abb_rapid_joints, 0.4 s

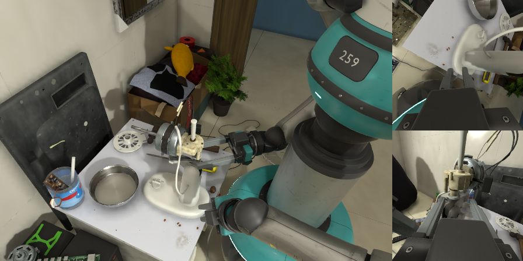R joints -47 -9 3 92 0 42 -4, 217 -179 216, 99 -14 -7, -14 -99 0, 55. L joints 12 24 -68 91 33 -41 50, 238 -75 106, 12 -56 -82, -13 -83 54, 20. Torso joints 12. Camera 431 223 752, -32 -64 -70, -92 40 6
T_ROB_R: MoveAbsJ [-47.5,-8.6,2.9,91.6,0.0,42.3,-3.6], vmax, fine, tool0;
T_ROB_R: g_MoveTo 55.1;
T_ROB_L: MoveAbsJ [12.0,23.6,-68.2,91.0,33.3,-41.3,50.4], vmax, fine, tool0;
T_ROB_L: g_MoveTo 19.7;
Set_torso [12.5];

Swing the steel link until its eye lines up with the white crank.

T_ROB_R: MoveAbsJ [-47.4,-8.6,2.9,91.5,0.0,42.3,-3.6], vmax, fine, tool0;
T_ROB_R: g_MoveTo 11.6;
